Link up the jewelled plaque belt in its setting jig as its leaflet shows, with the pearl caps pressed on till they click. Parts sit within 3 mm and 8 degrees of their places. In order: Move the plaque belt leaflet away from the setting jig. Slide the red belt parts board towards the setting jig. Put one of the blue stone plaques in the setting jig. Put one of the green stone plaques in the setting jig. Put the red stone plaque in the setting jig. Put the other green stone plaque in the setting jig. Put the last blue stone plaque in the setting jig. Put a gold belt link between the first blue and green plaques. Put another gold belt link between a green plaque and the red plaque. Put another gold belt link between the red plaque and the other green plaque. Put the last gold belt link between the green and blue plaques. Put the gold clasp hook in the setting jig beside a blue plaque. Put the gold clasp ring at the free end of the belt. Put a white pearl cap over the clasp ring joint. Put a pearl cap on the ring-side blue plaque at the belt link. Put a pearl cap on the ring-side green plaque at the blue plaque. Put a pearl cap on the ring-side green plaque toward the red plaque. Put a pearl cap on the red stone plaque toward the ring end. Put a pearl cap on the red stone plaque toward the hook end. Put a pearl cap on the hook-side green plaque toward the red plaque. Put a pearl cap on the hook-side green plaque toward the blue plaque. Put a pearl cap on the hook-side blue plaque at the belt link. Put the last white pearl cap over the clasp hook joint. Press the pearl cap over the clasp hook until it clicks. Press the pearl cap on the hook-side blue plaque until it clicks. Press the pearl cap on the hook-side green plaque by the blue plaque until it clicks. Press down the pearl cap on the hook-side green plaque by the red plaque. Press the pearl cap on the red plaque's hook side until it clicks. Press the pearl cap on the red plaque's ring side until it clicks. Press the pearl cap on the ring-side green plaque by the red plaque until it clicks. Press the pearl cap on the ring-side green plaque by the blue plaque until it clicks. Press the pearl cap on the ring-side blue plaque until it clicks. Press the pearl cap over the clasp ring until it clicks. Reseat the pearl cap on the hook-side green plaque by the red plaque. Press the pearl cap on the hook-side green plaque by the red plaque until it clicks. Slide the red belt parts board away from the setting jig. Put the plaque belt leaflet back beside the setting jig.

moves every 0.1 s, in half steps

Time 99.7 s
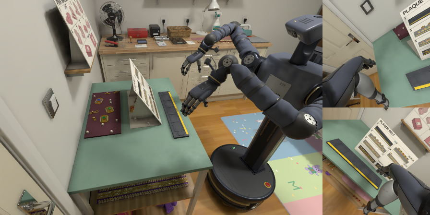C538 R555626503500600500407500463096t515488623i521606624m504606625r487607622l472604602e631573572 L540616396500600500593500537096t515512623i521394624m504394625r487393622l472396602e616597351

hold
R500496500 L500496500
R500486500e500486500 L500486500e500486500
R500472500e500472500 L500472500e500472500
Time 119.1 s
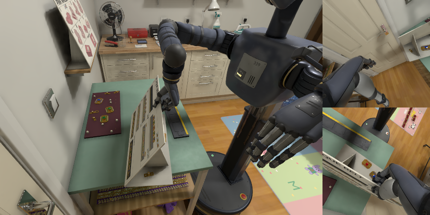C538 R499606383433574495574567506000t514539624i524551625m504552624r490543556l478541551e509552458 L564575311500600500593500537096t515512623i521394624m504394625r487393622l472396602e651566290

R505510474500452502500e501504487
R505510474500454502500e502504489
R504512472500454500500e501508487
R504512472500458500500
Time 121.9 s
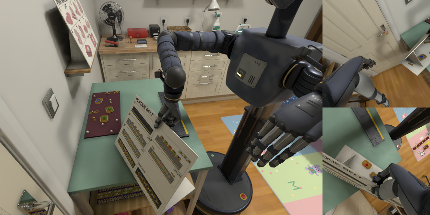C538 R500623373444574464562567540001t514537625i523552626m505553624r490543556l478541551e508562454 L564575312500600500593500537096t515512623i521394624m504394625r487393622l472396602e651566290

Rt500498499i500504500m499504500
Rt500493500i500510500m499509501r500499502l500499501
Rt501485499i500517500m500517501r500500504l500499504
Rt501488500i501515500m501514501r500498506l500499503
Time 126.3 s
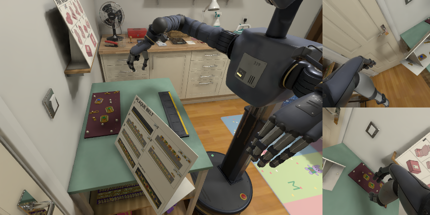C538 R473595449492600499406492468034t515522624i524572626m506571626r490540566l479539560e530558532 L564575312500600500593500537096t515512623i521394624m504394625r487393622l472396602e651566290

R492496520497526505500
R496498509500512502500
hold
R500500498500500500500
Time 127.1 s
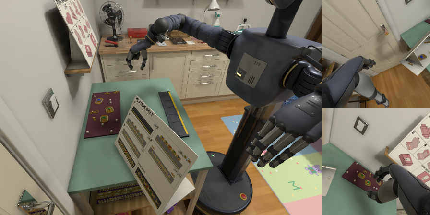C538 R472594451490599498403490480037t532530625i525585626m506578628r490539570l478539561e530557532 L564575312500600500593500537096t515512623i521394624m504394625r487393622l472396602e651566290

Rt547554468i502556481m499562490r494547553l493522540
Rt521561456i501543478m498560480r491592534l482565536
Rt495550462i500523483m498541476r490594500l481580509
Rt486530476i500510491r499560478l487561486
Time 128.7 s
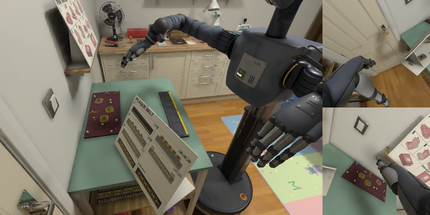C538 R472594451490599498403490480000t556604574i522615620m504622624r487612620l466609599e530557532 L564575311500600500593500537096t515512623i521394624m504394625r487393622l472396602e651566290

Rm500496500
Ri500498501m500496500
Rm500496500
R500504500m500495500 L500502500
R500512500e500514500 L500512500e500512500
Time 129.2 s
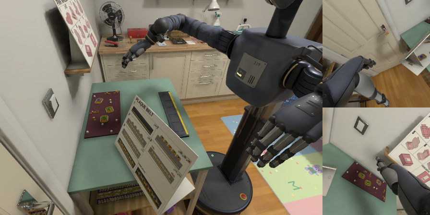C538 R472594451490599498403490480000t556604574i522612622m504615624r487611620l466609599e530557532 L564575311500600500593500537096t515512623i521394624m504394625r487393622l472396602e651566290

R500526502e500528500 L500526500e500528500
R500540502e500540500 L500538500e500540500
R500550500e500544500 L500550500e504542501
R500552500e500544500 L500552500e507542503
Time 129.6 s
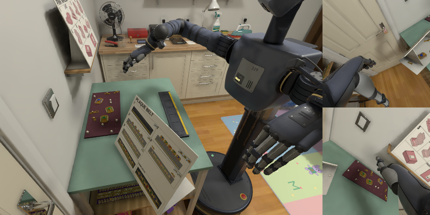C538 R472603451490599498403490480000t556604574i522612622m504613624r487611620l466609599e530565533 L564583311500600500593500537096t515512623i521394624m504394625r487393622l472396602e651573290

R500546500e500542500 L500546500e504540501
R500536500e500538500 L500538500e500540500
R500536500e500538500 L500538500e498540500
R500540500e500540500 L500540500e500540500
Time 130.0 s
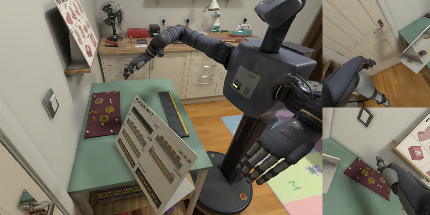C538 R472612451490599498403490480000t556604574i522612622m504613624r487611620l466609599e531574533 L564593311500600500593500537096t515512623i521394624m504394625r487393622l472396602e652581290

R502542500e500540500 L500540500e500540500
R500538500e500540500 L500538500e500540500
R500536500e500540500 L500538502e498540500
R500540500e500542500 L500540502e500540500
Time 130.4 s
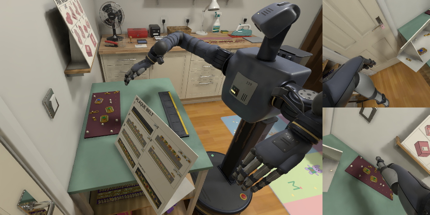C538 R472620451490599498403490480000t556604574i522612622m504613624r487611620l466609599e531582533 L564601311500600500593500537096t515512623i521394624m504394625r487393622l472396602e652590290

R500542500e500542500 L500540500e500542500
R500540500e500540500 L500540500e498544500
R500532500e500538498 L500532500e491544498
R500518500e500528498 L500520500e491532498
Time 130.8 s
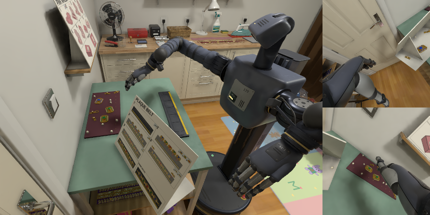C538 R472628451490599498403490480000t556604574i522612622m504613624r487611620l466609599e531591533 L564609312500600500593500537096t515512623i521394624m504394625r487393622l472396602e651599290

hold
hold
hold
hold
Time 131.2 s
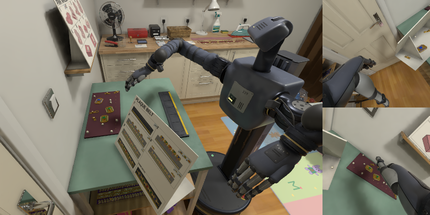C538 R472629451490599498403490480000t556604574i522612622m504613624r487611620l466609599e530592533 L564610312500600500593500537096t515512623i521394624m504394625r487393622l472396602e651601290

hold
R480518502500500502500
R456534506499500504500
R434550508497500507500 L500500500
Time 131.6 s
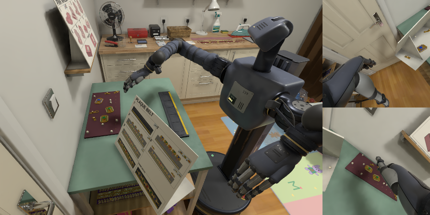C538 R467632452489599498403488480000t556604574i522612622m504613624r487611620l466609599e530594532 L564610311500600500593500537096t515512623i521394624m504394625r487393622l472396602e651601290

R421560512497500507500
R415564513498500509500
R415564513498500509500
R417564512498500511500e478514476
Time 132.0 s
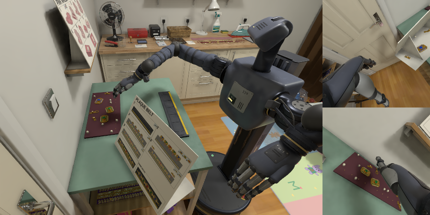C538 R450645454484599496403483480000t556604574i522612622m504613624r487611620l466609599e526598529 L564610311500600500593500537096t515512623i521394624m504394625r487393622l472396602e651601290

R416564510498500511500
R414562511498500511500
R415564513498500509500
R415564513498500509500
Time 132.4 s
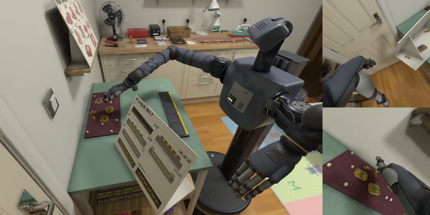C538 R432659457478597495405477480000t556604574i522612622m504613624r487611620l466609599e520602522 L564610311500600500593500537096t515512623i521394624m504394625r487393622l472396602e651601290

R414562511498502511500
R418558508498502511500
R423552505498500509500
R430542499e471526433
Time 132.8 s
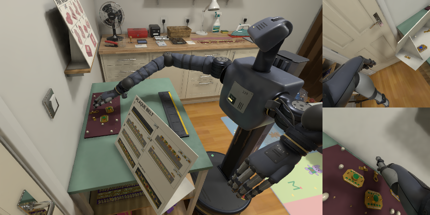C538 R414671458472596494406472480000t556604574i522612622m504613624r487611620l466609599e514609510 L564610311500600500593500537096t515512623i521394624m504394625r487393622l472396602e651601290

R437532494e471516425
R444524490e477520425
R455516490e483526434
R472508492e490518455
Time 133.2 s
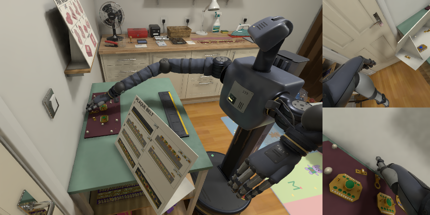C538 R404677457472596494406471480000t556604574i522612622m504613624r487611620l466609599e509614495 L564610311500600500593500537096t515512623i521394624m504394625r487393622l472396602e651600290

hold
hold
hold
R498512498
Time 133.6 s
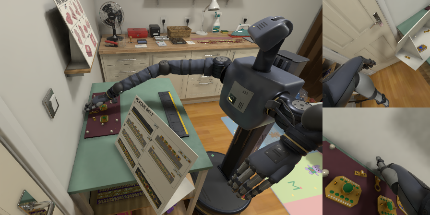C538 R401677457471596494406471481000t556604574i522612622m504613624r487611620l466609599e508615493 L564610312500600500593500537096t515512623i521394624m504394625r487393622l472396602e651600290

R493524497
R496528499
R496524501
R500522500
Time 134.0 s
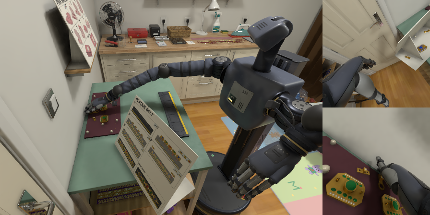C538 R400683456472596494406471481000t556604574i522612622m504613624r487611620l466609599e508619489 L564610311500600500593500537096t515512623i521394624m504394625r487393622l472396602e651600290

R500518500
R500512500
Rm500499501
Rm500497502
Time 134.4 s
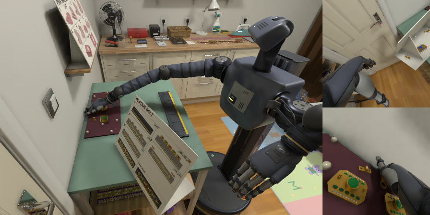C538 R400684456470595494407470481000t556604574i522612622m504615623r487611620l466609599e508620488 L564610311500600500593500537096t515512623i521394624m504394625r487393622l472396602e651600290

Rm500496503
Rm500494504
R506504501m500493503
R513502501m500492502
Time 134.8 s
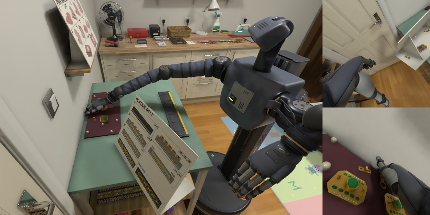C538 R400684456470595494407469481000t556604574i522612622m504614625r487611620l466609599e508620488 L564610311500600500593500537096t515512623i521394624m504394625r487393622l472396602e651600290

R520502508
R532504513m500495500
R542504521m500497499
R551506528i500496502m500499498r500497501e520484571
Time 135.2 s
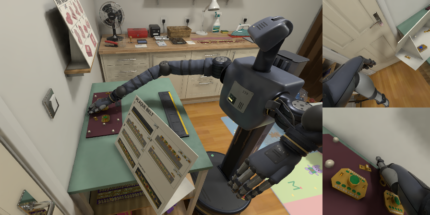C538 R405684458470595494407470480000t556604574i522614621m504612625r487613620l466609599e510617498 L564610311500600500593500537096t515512623i521394624m504394625r487393622l472396602e651600290

R554504531i500493503r500496502e524488572
R554504531i499490504m500500499r500494502e527492568
R554504531i499488505m499501500r500493502e528494563
R554506529i498489504m499502501r500493502e529496557
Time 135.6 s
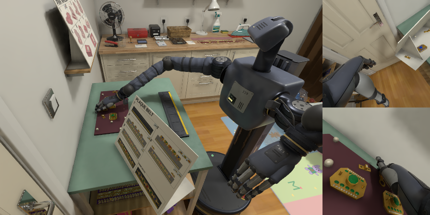C538 R416683464470595494407470480000t556604574i522612622m504612623r487610621l466609599e515615512 L564610311500600500593500537096t515512623i521394624m504394625r487393622l472396602e651601290

R555506527m500501501
R559508524r499497501
R562508521i499494502r499500500
R563508517i499496502r499503499
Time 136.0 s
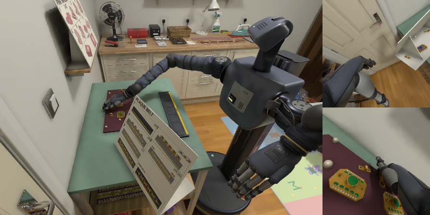C538 R427683468470595494407469480000t556604574i521610622m504614624r487609621l466609599e522615523 L564610311500600500593500537096t515512623i521394624m504394625r487393622l472396602e651600290

R565508514i500496501r500504498
R565506514i501496502r501504498
R565506516r502502499
R565508516i502494503r502499501
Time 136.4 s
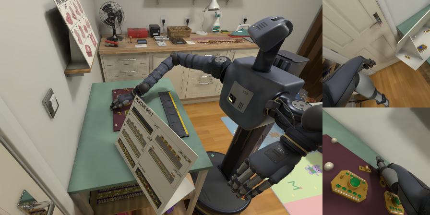C538 R439683471470595494407470481000t556604574i522613621m504614624r487614619l466609599e529614531 L564610311500600500593500537096t515512623i521394624m504394625r487393622l472396602e651600290

R565506514r500497501
R565506514i500493503r499495502
R565506514i498492503m500499501r498491503
R558504514i497493503r498489504
